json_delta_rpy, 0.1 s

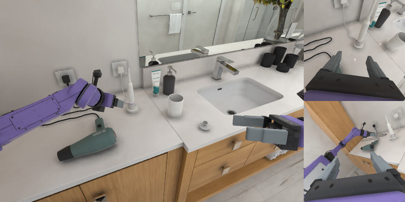R 496 -69 268, -20 98 -7, 89 15 -42, 94. L 605 402 141, 73 6 -68, 8 -100 0, 75. Camera 132 33 560, 76 30 -58, 37 -93 0

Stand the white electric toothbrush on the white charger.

{"done": true}
